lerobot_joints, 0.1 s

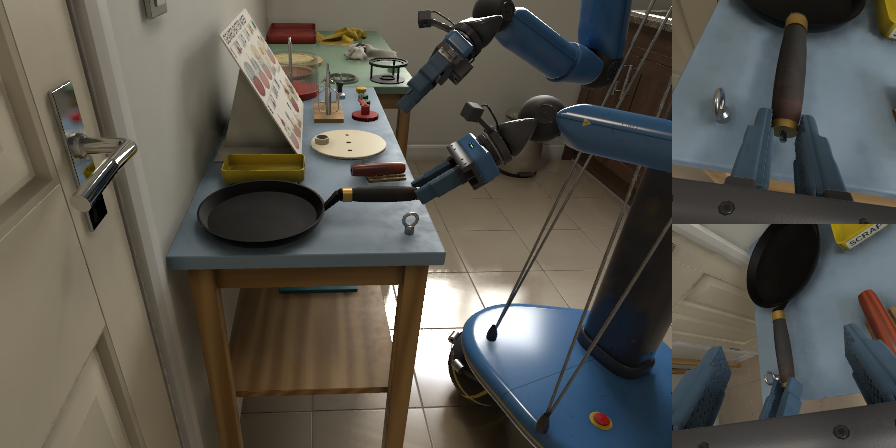R joints 2 -21 139 11 -64 -147, 464 -189 183, 80 15 -57, -27 -77 -58, 94. L joints -44 -4 99 -29 -47 -144, 494 -72 50, 78 -26 -57, -31 -95 0, 22. Torso joints 664. Base. Camera 911 544 418, -33 -79 -52, -93 37 1
{"right_j1.pos": 1.8, "right_j2.pos": -20.7, "right_j3.pos": 138.6, "right_j4.pos": 11.2, "right_j5.pos": -64.0, "right_j6.pos": -147.1, "right_grip.pos": 100, "left_j1.pos": -43.9, "left_j2.pos": -3.8, "left_j3.pos": 99.2, "left_j4.pos": -29.3, "left_j5.pos": -46.6, "left_j6.pos": -143.9, "left_grip.pos": 23, "t1.pos": 664.4, "forward.pos": 0.0, "left.pos": 0.0, "turn_left.pos": 0.0}

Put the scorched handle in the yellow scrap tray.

{"right_j1.pos": 1.7, "right_j2.pos": -20.8, "right_j3.pos": 138.6, "right_j4.pos": 11.1, "right_j5.pos": -63.9, "right_j6.pos": -147.1, "right_grip.pos": 100, "left_j1.pos": -44.7, "left_j2.pos": -5.6, "left_j3.pos": 101.0, "left_j4.pos": -30.1, "left_j5.pos": -47.0, "left_j6.pos": -142.8, "left_grip.pos": 0, "t1.pos": 664.4, "forward.pos": 0.0, "left.pos": -0.1, "turn_left.pos": 0.0}
